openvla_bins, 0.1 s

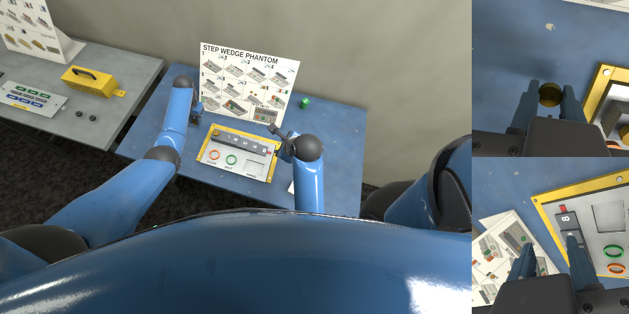R 170 -38 725, -5 -7 100, -50 87 3, 41. L -189 -168 915, 0 41 91, 95 27 -12, 29. Base. Head -7 66. Camera 821, 0 -41 -91

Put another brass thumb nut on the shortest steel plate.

128 128 128 128 128 128 110 138 130 121 127 124 119 0 128 128 128 128 128
